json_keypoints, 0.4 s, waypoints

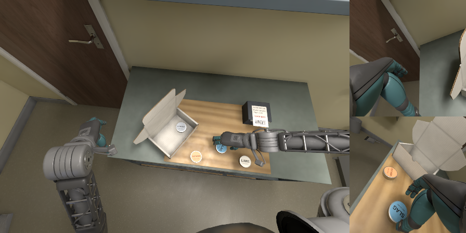R 259 -297 69, 0 -1 -100, 65 76 0, 67, tips 15 6 125, 23 88 126, 6 88 125, -10 40 66. L 427 169 274, 0 0 -100, -100 0 0, 96, tips 15 12 123, 21 -106 124, 4 -106 125, -13 -107 122. Base. Camera 213 -20 815, 34 -13 -93, -36 -93 0
{"right": {"points": [259.1, -295.9, 189.4, 231.1, -329.8, 69.5, 287.8, -263.3, 69.3], "thumb": [15.2, 5.8, 124.9], "index": [23.4, 88.2, 125.8], "middle": [6.3, 88.2, 125.3], "ring": [-10.0, 40.3, 66.1]}, "left": {"points": [427.3, 169.0, 393.7, 369.3, 169.0, 273.7, 485.3, 169.0, 273.7], "thumb": [15.0, 12.0, 123.1], "index": [21.1, -105.6, 124.2], "middle": [3.9, -106.2, 125.3], "ring": [-12.6, -106.9, 121.5]}, "base": [0.0, 0.0, 0.000]}

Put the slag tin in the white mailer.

{"right": {"points": [259.2, -295.6, 145.9, 228.2, -332.8, 26.0, 290.5, -259.6, 25.8], "thumb": [15.2, 0.9, 124.9], "index": [23.4, 92.1, 125.8], "middle": [6.3, 92.0, 125.3], "ring": [-10.0, 40.3, 66.2]}, "left": {"points": [427.4, 169.2, 393.7, 369.4, 169.1, 273.8, 485.4, 169.1, 273.7]}}
